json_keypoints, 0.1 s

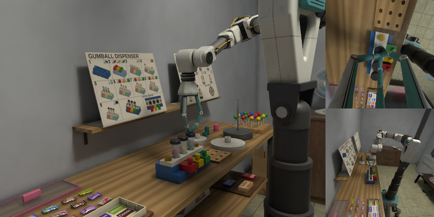R 420 -24 963, 0 0 -100, -98 19 1, 0, tips 0 -4 199, 5 2 199, -3 4 200. Base. Camera -308 808 1235, 72 -68 -16, -69 -72 -4
{"arm": {"points": [420.9, -24.4, 1082.6, 430.1, -25.8, 962.6, 410.5, -22.1, 962.7], "thumb": [0.0, -3.8, 199.2], "index": [5.4, 2.2, 199.4], "middle": [-2.8, 3.8, 199.7]}, "base": [0.0, 0.0, 0.000]}

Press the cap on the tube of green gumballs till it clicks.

{"arm": {"points": [421.7, -29.8, 1072.7, 439.1, -33.1, 952.6, 403.3, -26.3, 952.7], "thumb": [0.0, 11.0, 194.0], "index": [-13.5, -8.4, 190.9], "middle": [15.1, -9.1, 191.0]}}
